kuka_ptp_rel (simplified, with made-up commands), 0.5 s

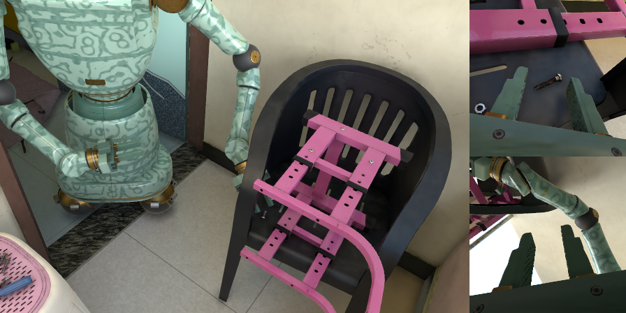R joints 33 10 -72 61 -45 65 22, 308 128 551, -14 97 18, -99 -15 4, 30. L joints 14 53 -41 76 -36 -41 -43, 477 526 451, 74 38 -56, 46 -89 1, 44. Torso joints 124. Camera 1250 246 1389, -72 15 -67, 12 99 10

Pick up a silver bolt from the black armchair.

L: PTP_REL {A1 2.54, A2 -2.81, A3 -0.70, A4 -5.76, A5 -4.17, A6 2.99, A7 1.60}
L: GRIP(38.2)
